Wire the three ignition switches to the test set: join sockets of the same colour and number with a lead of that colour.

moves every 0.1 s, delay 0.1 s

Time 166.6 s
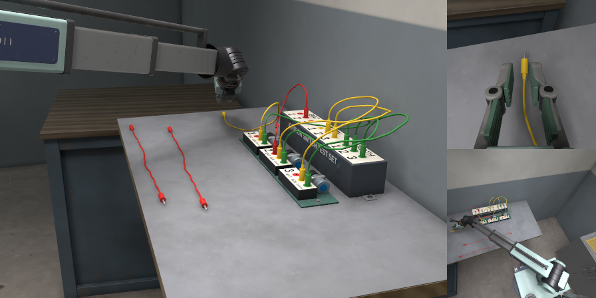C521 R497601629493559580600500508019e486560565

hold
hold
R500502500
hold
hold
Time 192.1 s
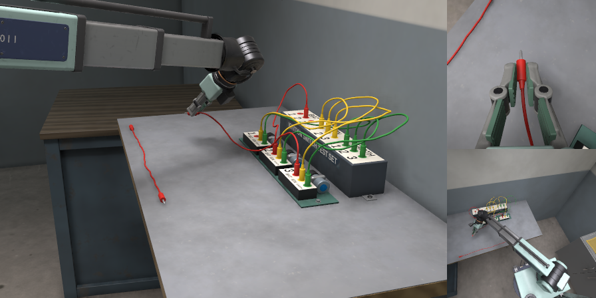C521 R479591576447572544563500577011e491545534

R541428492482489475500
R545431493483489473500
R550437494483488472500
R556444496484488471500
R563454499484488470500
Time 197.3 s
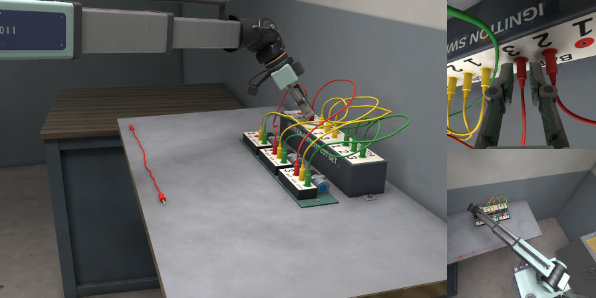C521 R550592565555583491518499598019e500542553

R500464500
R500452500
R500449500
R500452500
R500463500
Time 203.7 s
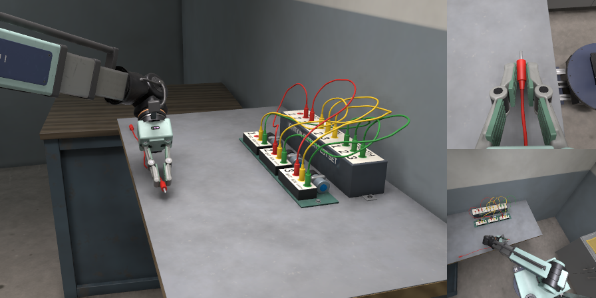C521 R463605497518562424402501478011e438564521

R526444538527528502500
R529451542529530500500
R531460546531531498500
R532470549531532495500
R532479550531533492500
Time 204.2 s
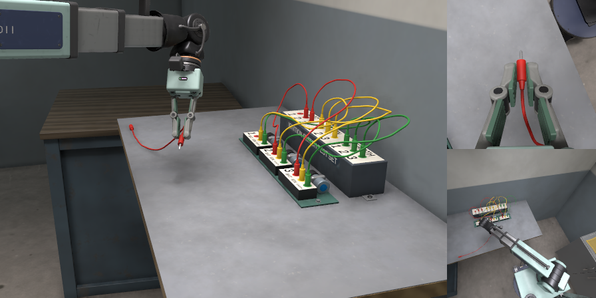C521 R474586513492587451401501517011e459536522

R532487551531533489500
R532492552530533486500
R532497553529533483500
R532500554527533480500
R532503555525533478500
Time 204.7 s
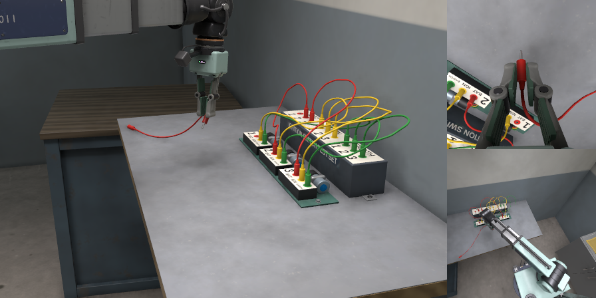C521 R487581533496600494419500559011e471524520

R532504556523533476500
R533506558521532475500
R535509559518531474500
R538515558515529474500
R540522555512527475500
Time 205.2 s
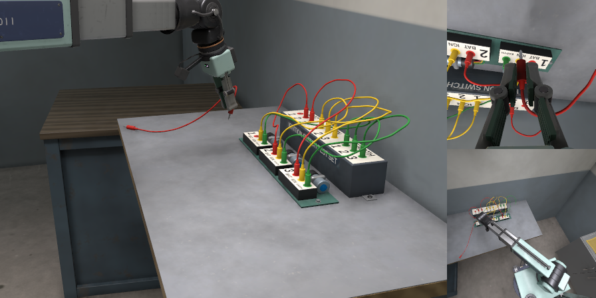C521 R500583556531594517453500588011e466527526

R538531543508520480500
R533537529505512487500
R524536515502506493500
R515530506
R507519502
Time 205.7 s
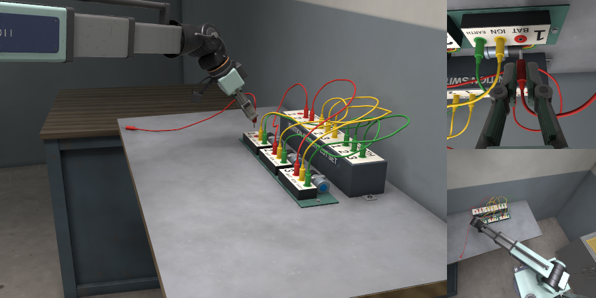C521 R514595569554583515474499597011e467543541

hold
hold
hold
hold
R500504500
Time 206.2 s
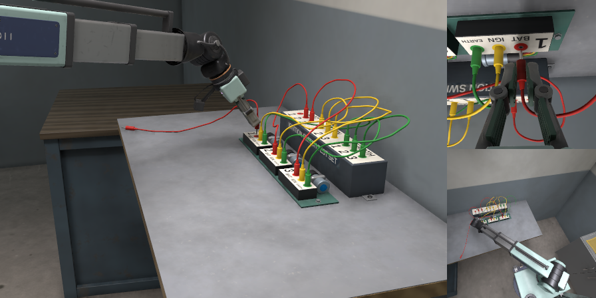C521 R515599570554583515475499597011e468547542

R501507501501500500500
R501509501
R501508500
R500506500
hold
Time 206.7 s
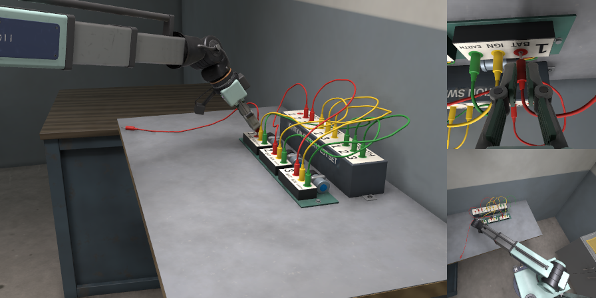C521 R515601570554582516475498597011e468549542

hold
hold
R500509500
R500515500
R500520500
R500519500
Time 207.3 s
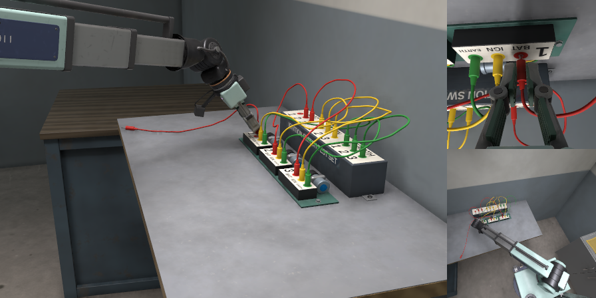C521 R515603570555582516475498597011e468551542

R500519500
R500514500
R500508500
R500502500
R500499500
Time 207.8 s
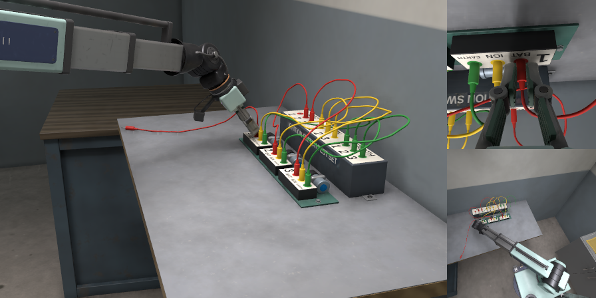C521 R515604570557581517474498597011e468553542

R500498500
R500497500
hold
hold
R500498500500500500510
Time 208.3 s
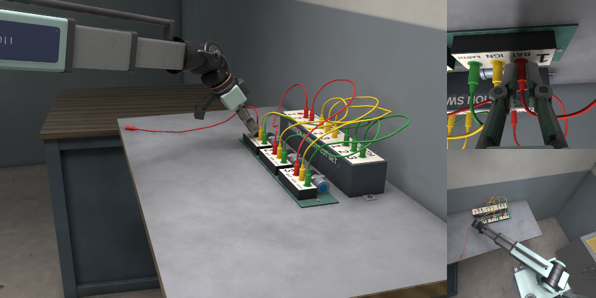C521 R515604570554583516475498597011e468552542

R500499500500500500508
hold
hold
hold
hold
hold
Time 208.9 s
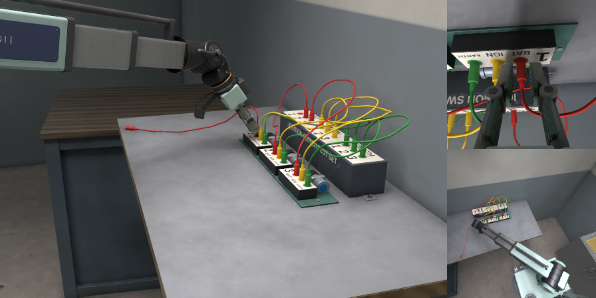C521 R515604570554583516475498597019e469552542

R496489499
R491475498
R480456495499501503500
R469444493498503507500
R457441498497505514500
R446447505495508522500
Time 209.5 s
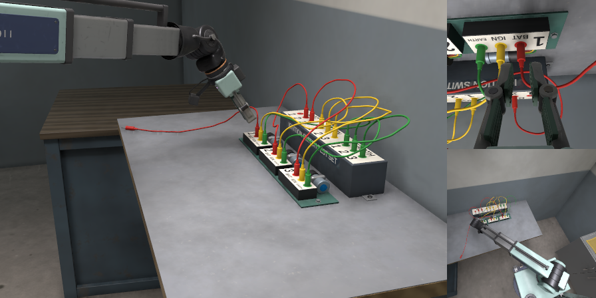C521 R510593569552584514476498597019e465541541

R439461516494510529500
R434474525494512533500
R433487532495513536500
R433495536496513538500
R435499538498513539500
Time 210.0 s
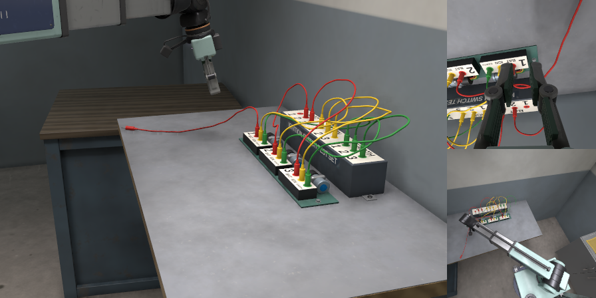C521 R487577574520598503490499599019e461521552

R436502539499514540500
R436503538501514540500
R436505538502514541500
R436510538504513540500
R437518537505513539500
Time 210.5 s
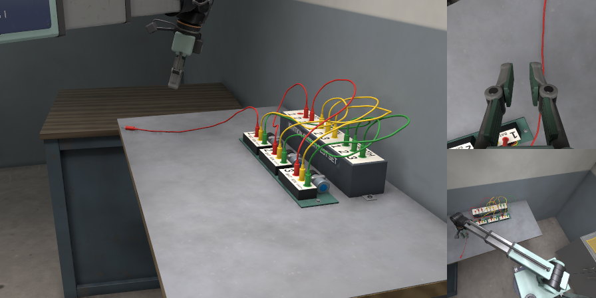C521 R461578589468595504509499600019e465523566

R444534533506513536500
R454548527507512533500
R470557518507511528500
R484558510506509523500
R494549504505506515500
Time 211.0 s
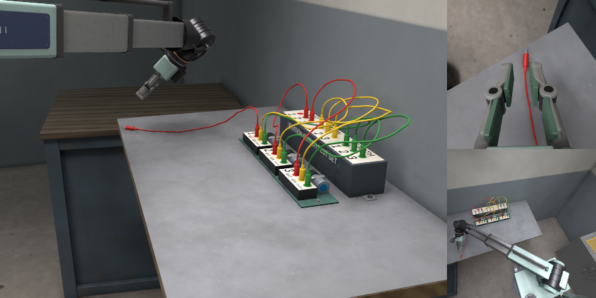C521 R440591601430569518525500597019e466548570

R498537501503504509500
R500522500
R500511500
R500505500500500500500
hold
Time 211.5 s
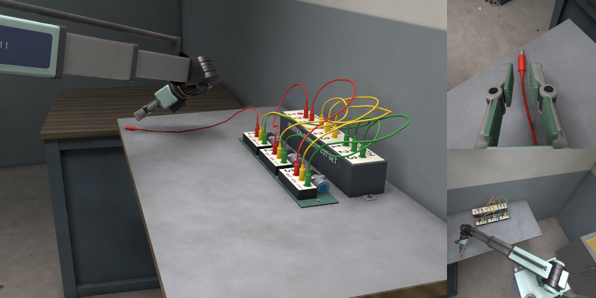C521 R438605602422557525531500595019e469566568

hold
hold
R491508503
R483517506
R480524507500501500500
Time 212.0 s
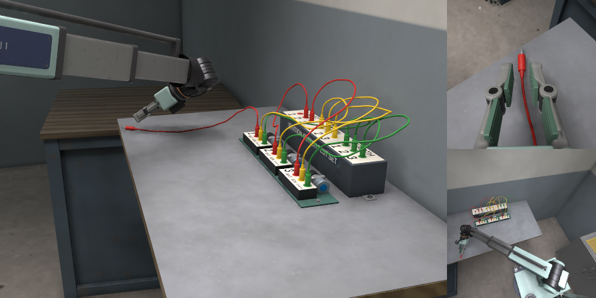C521 R437606602422557525531500595019e468566568

R483525506
R489518503
hold
hold
R499501500500500500491
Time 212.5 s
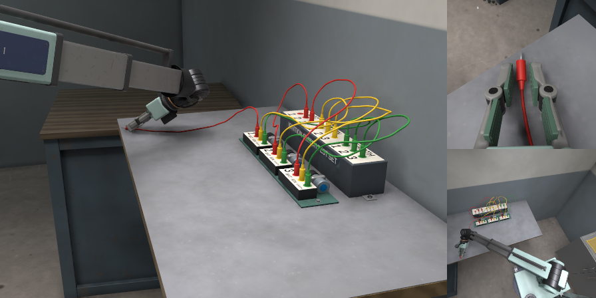C521 R432613604422557526532500595019e463573569

R500501500500500500491
R500501500500500500491
R500501500500500500483
hold
hold
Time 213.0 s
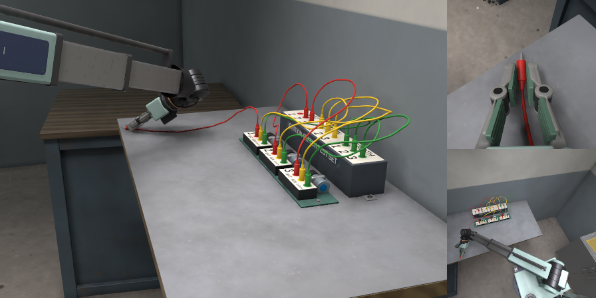C521 R432613604422557526532500595011e463573569

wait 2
R502490500499500499500
R506477500499501498500
R515457499498504494500
R526443497497507490500
R536435496495509487500
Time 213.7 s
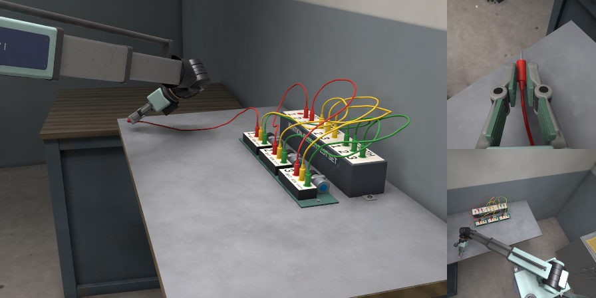C521 R434605604425560527534500594011e464567569

R541431496493511484500
R544430496491512483500
R545430496490513481500
R547432496489514481500
R550434496488515480500
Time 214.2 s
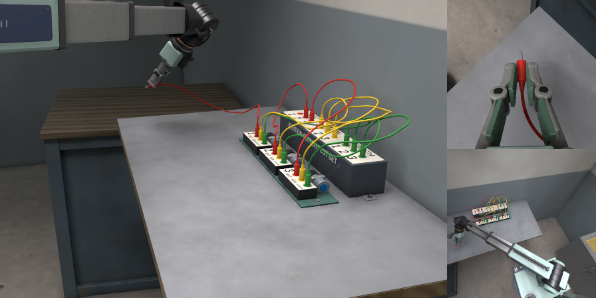C521 R451578603445578529548501588011e468535566

R554439496487516480500
R558444496486516480500
R564453496484516480500
R569461496483516480500
R573471495482516481500
